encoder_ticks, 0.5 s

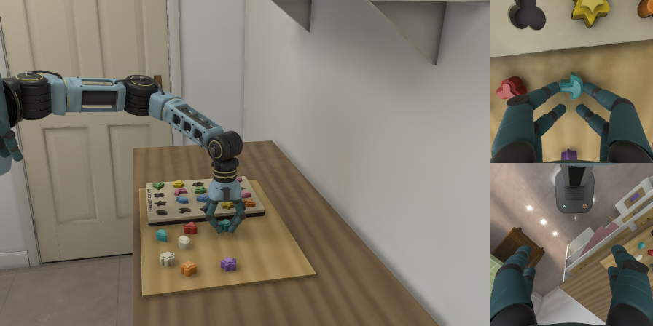R joints 119 28 -80 120 125 -96 6, 283 -37 1220, 0 0 -100, 0 100 0, 112, tips 19 -66 131, 19 66 131, -19 66 131, -19 -66 131. L joints 82 66 -98 77 -90 74 47, 500 444 931, 0 0 -100, 81 58 0, 31, tips 19 23 131, 19 -23 131, -19 -16 130, -19 15 130. Torso joints 774. Base. Camera 1051 -463 1513, -45 82 -36, 87 48 2
3406,2366,1139,3413,3466,950,2121,112,19,-66,131,19,66,131,-19,66,131,-19,-66,131,2977,2796,929,2929,1023,2886,2588,31,19,23,131,19,-23,131,-19,-16,130,-19,15,130,774,0,0,2048

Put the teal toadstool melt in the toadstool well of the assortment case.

3406,2366,1139,3413,3466,950,2122,112,19,-66,131,19,66,131,-19,66,131,-19,-66,131,3007,2816,943,2955,1023,2929,2605,15,19,14,128,19,-8,127,-19,-8,127,-19,8,127,774,0,0,2048
